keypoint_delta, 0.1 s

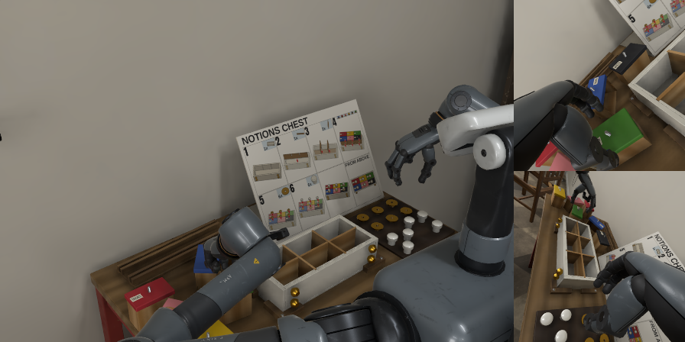R 371 727 1224, -2 100 -1, -100 -2 -7, 43, tips 17 17 124, 26 77 125, 6 77 124, -13 40 67. L -63 827 977, 0 100 0, 48 0 -88, 66, tips 17 -5 123, 27 -88 124, 6 -88 124, -13 -41 66. Base. Camera 936, 0 50 87, 100 0 0

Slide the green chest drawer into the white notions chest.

R500500500504500501495500500t500499500i500500500m500500500r500500499 L500524500502500496498500504t500500500i500500500m500500500r500500500 B500500500
